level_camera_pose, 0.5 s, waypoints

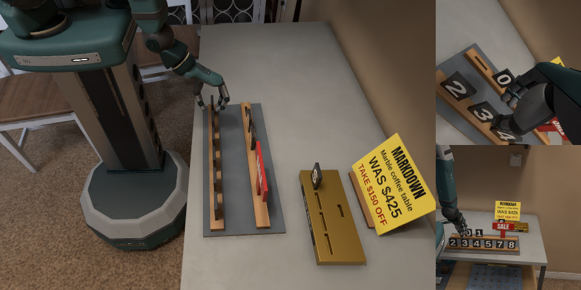R -39 548 600, 1 98 -19, 100 0 4, 24, tips 15 27 124, 21 66 125, 5 66 125. Base. Camera 663, -3 77 64, 100 4 0
R490637400501598481600500504024t500500500i500500500m500500500 B500500500

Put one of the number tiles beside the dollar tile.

R490637401501598480600500504024i500501500m500501500 B441500500
